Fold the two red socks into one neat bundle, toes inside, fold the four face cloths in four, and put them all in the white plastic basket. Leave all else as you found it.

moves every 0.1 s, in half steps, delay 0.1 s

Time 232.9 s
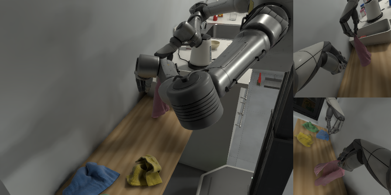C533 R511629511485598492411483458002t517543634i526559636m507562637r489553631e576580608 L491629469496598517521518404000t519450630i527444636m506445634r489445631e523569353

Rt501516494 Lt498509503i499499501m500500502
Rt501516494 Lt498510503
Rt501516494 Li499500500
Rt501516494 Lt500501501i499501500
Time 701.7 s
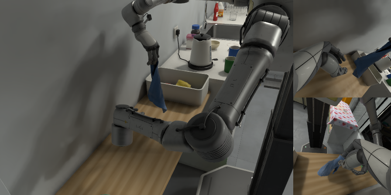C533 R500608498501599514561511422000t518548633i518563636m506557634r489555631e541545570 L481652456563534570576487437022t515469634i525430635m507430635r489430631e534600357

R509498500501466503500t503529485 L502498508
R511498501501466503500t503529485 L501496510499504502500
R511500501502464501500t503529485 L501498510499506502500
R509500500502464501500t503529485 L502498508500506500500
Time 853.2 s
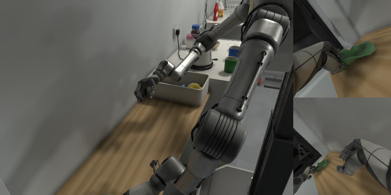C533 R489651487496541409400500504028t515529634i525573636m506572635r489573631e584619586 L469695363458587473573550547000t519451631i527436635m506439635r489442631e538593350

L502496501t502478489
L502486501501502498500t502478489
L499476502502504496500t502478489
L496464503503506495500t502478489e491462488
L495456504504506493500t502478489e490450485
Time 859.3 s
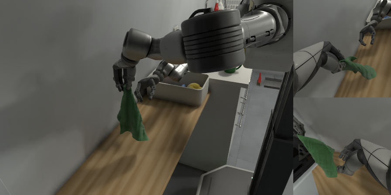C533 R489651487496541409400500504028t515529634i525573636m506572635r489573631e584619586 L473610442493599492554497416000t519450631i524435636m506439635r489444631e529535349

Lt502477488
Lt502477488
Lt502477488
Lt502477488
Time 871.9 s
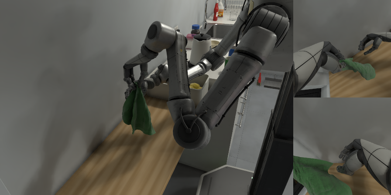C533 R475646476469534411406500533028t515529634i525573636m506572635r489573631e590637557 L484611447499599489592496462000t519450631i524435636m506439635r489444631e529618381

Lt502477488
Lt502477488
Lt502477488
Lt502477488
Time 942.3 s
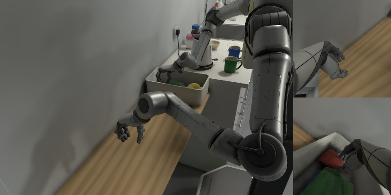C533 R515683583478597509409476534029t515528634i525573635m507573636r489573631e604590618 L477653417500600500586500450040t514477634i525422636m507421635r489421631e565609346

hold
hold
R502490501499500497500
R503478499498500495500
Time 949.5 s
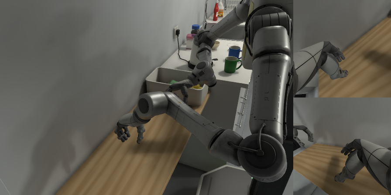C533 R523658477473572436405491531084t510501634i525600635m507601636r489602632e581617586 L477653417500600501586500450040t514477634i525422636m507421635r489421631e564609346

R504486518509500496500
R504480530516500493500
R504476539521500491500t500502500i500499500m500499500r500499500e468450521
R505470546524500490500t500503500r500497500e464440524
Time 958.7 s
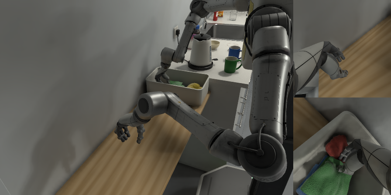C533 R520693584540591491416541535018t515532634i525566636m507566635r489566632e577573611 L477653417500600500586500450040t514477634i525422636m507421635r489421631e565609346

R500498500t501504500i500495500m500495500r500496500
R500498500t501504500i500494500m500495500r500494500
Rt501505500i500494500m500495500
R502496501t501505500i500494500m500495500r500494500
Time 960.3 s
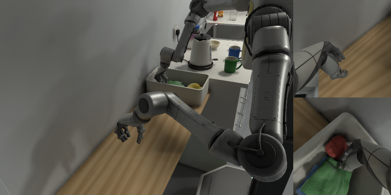C533 R519692584540591491416541535000t516538635i524554635m506555636r489552632e577573611 L477653417500600500586500450040t514477634i525422636m507421635r489421631e565609346

R504494500t502520493i499491496m500495496r499502500
R504490497t502512497i501500500m500499498r499504500
R504486497t500503499i501506500m500505499r500508500
R505484498t501504499i500503499m500501499r500505500
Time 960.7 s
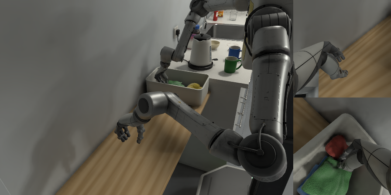C533 R520691583540591491416541535002t517539635i525557636m506557636r488555632e578572611 L477653417500600500586500450040t514477634i525422636m507421635r489421631e565609346

R506482501501500503500t500501499i500507499m500504499r500506500
R507482499t500502499i500502499m500501499r500502500
R507484499502500505500t500498499i499505498m500505499r500505500
R506486497t500498500i500501500m500502500r500502500
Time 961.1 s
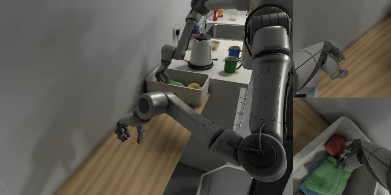C533 R521687583538592492415538535005t517541634i525562635m506562635r489561632e580570613 L477653417500600501586500450040t514477634i525422636m507421635r489421631e565609346

R510490499502500505500t499494500i500504500m500505500r500505500
R510492499502500508500i500502501
R511496497502500508500t499493500i500505500m500506500r500507500
R511496497502500505500t500498500i500502500m500502500r500503500
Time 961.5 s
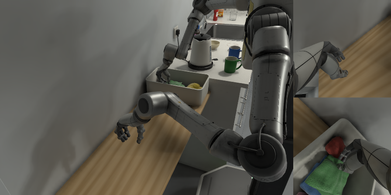C533 R522686583534594493413534536016t516535634i525566635m506567635r488567632e583571615 L477653417500600501586500450040t514477634i525422636m507421635r489421631e565609346

R509496496503500504500t499496500i500504500m500504500r500505500
R508498498503500504500m500502500r500502500
R508500498502500505500t499494500i500505500m500505500r500505500
R508500498t499492500i500507500m500507500r500507500
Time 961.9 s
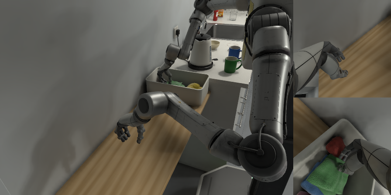C533 R523685582531595495412530536024t515531634i525571635m506571635r488571632e585572616 L477653417500600501586500450040t514477634i525422636m507421635r489421631e565609346

R505500498501500503500t498490500i500510500m500510500r500510500
hold
hold
hold
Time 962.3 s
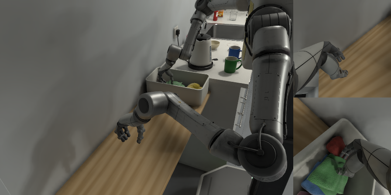C533 R523686582530595495412529537044t514521634i525581635m506581635r488581632e586572617 L477653417500600500586500450040t514477634i525422636m507421635r489421631e565609346

Rt500499500
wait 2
R497500505498500499500
R492504511495500497500
R491510509495500497500
R493516505497500496500
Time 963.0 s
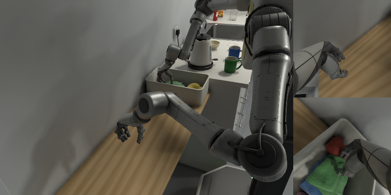C533 R522686583531595493412531536044t514521634i525581635m506581635r488581632e585572616 L477653417500600500586500450040t514477634i525422636m507421635r489421631e565609346

R496518503
R499518502499500497500
R504514500497500496500
R505512498497500496500t500502500i500499500m500499500r500498500
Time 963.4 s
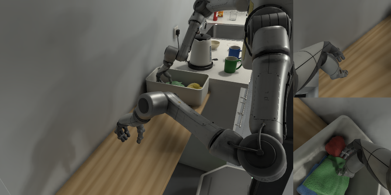C533 R521690583533594492413534535044t514520634i525581635m506581635r488581632e583575614 L477653417500600500586500450040t514477634i525422636m507421635r489421631e565609346

R507506499498500495500t500504500r500496500
R510504499498500495500t501512498i500495499m500498499r500495500
R508502498t501519496i499490498m500495499r500496500
R508502498497500496500t501519495i499489498m500494499r500497500e488494493
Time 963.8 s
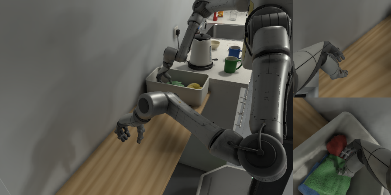C533 R522692583537593491414538535036t515527633i525578635m506579634r488577632e582575614 L477653417500600500586500450040t514477634i525422636m507421635r489421631e565609346

R507500499498500495500t501514497i499492499m500495500r500497500
R505498498498500495500t500509498i500494500m500495500r500496500
R508500498t499506499i500496500m500496500r500496500
R507500499499500497500t499505499i500495500m500495500r500495500
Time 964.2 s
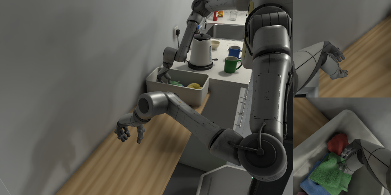C533 R523692583540591489415541534011t518543630i524567633m506572634r488573632e580573613 L477653417500600501586500450040t514477634i525422636m507421635r489421631e565609346

Rt499505499i500495499m500496500r500495500
Rt499503500i500497500r500496500
Rt499500501i500499500r500496500
Rt499497501
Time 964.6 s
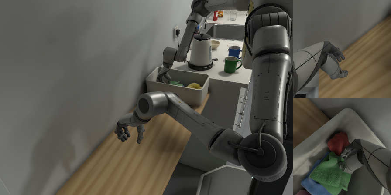C533 R524692583541591489416542534007t518543631i524565634m506569634r489568632e580573613 L477653417500600501586500450040t514477634i525422636m507421635r489421631e565609346

R503500499t498496502i500501501m500499501r500497500
Rt499495502
Rt499496502i500502501
Rm500499500r500498500
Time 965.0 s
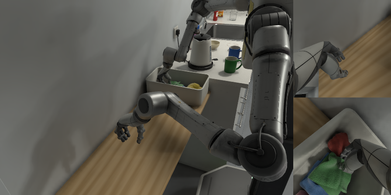C533 R524692582541591489416542534012t517539633i524566635m506568635r489564632e580573613 L477653417500600500586500450040t514477634i525422636m507421635r489421631e565609346

hold
Ri501500500m500499500
Rt500499500r500499500
hold
hold
Rt500499500
hold
hold
hold
Rt500499500
hold
hold
Rt500499501
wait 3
R504498500
R505498498t500501500m500499500r500502499
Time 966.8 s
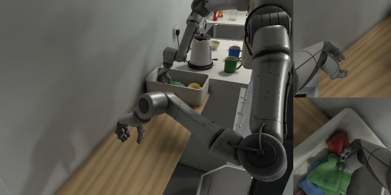C533 R524692582541591489416542534015t516536634i525567635m506567635r489562632e580573613 L477653417500600500586500450040t514477634i525422636m507421635r489421631e565609346

R508498498i500501500m501500500
R508500498498500499500t501508498i499497499m500498499r500499500
R508498498t501515495i499492498m500496498
Rt502518493i499490497m499495498
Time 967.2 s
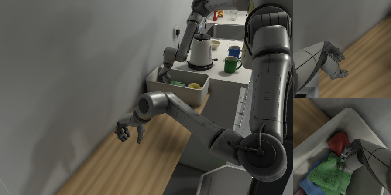C533 R525692582541590489416542534010t517540633i525566634m507566635r489563631e581573613 L477653417500600501586500450040t514477634i525422636m507421635r489421631e565609346

Rt501515495
Rt501513495m500496499
Rt501513495
Rt501513495i499493498r500499500
R504498500t501513495m500496499
Rt501513495i499492498
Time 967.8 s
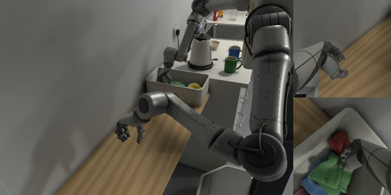C533 R525692582541590489416542534003t518544632i525563634m507564634r489561632e581573613 L477653417500600500586500450040t514477634i525422636m507421635r489421631e565609346

Rt501513495m500495499
Rt501514495r500499500
R502496501t501514494
Rt501515494i498492497
R503492499t501515494m500495498r500499500
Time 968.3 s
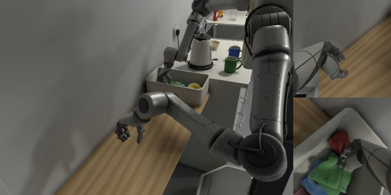C533 R525691582541590489416542534003t518544633i525563635m507564635r489560632e581572614 L477653417500600500586500450040t514477634i525422636m507421635r489421631e565609346

R504488500t501515494
R504484500t501515494
R507482499t501515494
R508478498t501515494m499495498
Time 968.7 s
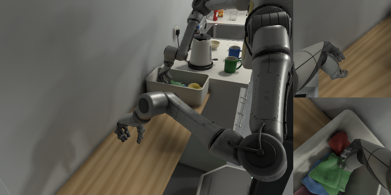C533 R526689582541591489416542534003t518544633i524563634m507564635r489560632e582570615 L477653417500600500586500450040t514477634i525422636m507421635r489421631e565609346

R508476498t501515494
R506480497t501515494
Rt501515494
Rt501515494
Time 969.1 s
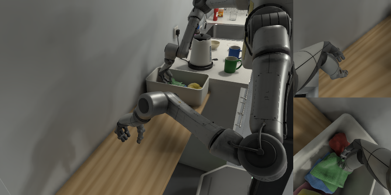C533 R527685581541591489416542534003t518544633i524563634m506563635r489560632e583568616 L477653417500600500586500450040t514477634i525422636m507421635r489421631e565609346

Rt501515494
Rt501515494
R502498501t501513495
R501498503t500505498i500496499m500498499r500502500
Rt499494501i501502500m500502500r500507500
R502498501t498491502i501504501m500503501r500507500
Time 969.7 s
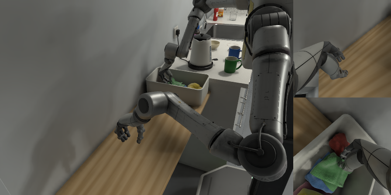C533 R527685581541590489416542534004t517543633i524563635m506564635r489561632e583568616 L477653417500600500586500450040t514477634i525422636m507421635r489421631e565609346

R503496499t498490502i500505501m500504501r500506500
R505496498t498491501i500505501m500504501r500505500
R505496498t499496500
hold
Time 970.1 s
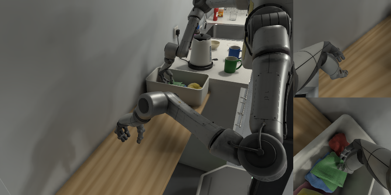C533 R527685581541590489416542534020t516532635i525568636m506568636r489569632e583567616 L477653417500600500586500450040t514477634i525422636m507421635r489421631e565609346

hold
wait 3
Rt500502500i500498500m500499500r500496500
R504498500t501507499i500496499m500497499r500493500
Rt500502500i500498500r500498500
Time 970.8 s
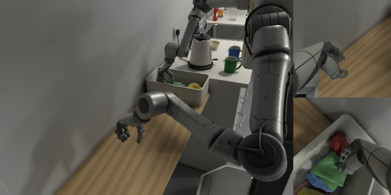C533 R527684581541590489416542534018t516534634i525568636m506568636r489567632e583567616 L477653417500600500586500450040t514477634i525422636m507421635r489421631e565609346

Rt500504499i500497499r500498500
Rt500508498i499495499m500497499r500496500
R504500500t501516495i499491497m500495498
Rt501517494i499490497m500495498
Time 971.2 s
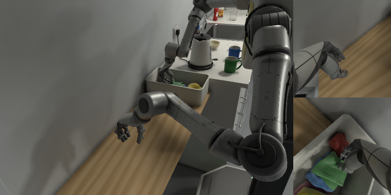C533 R527684581541590489416542534005t517543632i524562634m506564634r489562632e583567616 L477653417500600500586500450040t514477634i525422636m507421635r489421631e565609346

Rt501513495m500496499
R503498499t501512495r500499500
Rt501512495i499492497m500497499
Rt501513495m500496499r500498500
Rt501513495
Rt501513495i498491497
R503494499t501513495
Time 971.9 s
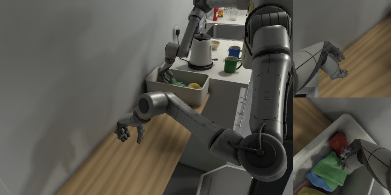C533 R527685581541590489416542534002t518544632i525562634m506562634r489559632e583568616 L477653417500600500586500450040t514477634i525422636m507421635r489421631e565609346

R503490499t501513495
R504484500t501513495
R507480499t501514495m500496499
R509478496t501514495
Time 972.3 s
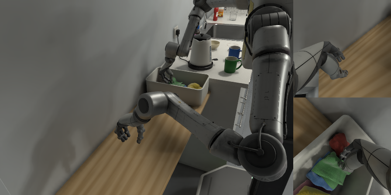C533 R528682581541590489416542534002t518544632i524562634m506562634r489559632e584566617 L477653417500600500586500450040t514477634i525422636m507421635r489421631e565609346

R509476496t501514495r500499500e499482502
R509474496t501514495i499490497e497480501
R507480495t501514495m500495498e497484501
R506490497t501514495
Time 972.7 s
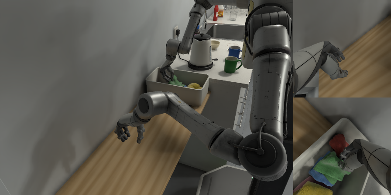C533 R529677580541591489416542534002t518544633i525562635m506562635r489558632e585562618 L477653417500600500586500450040t514477634i525422636m507421635r489421631e565609346

Rt501515494i498489496r500499500
Rt501515494
Rt501515494
Rt501515494
Rt501515494
Rt501515494
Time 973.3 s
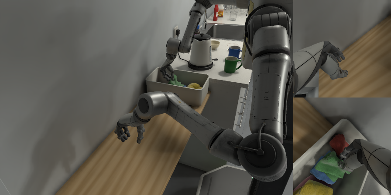C533 R529677580541590489416542534002t518544633i524562635m507562635r489557632e585562618 L477653417500600500586500450040t514477634i525422636m507421635r489421631e565609346

R504494500t501515494
R507490499501500503500t501515494
R510486499t501515494
R514486496501502503500t501515494
R513482493t501515494
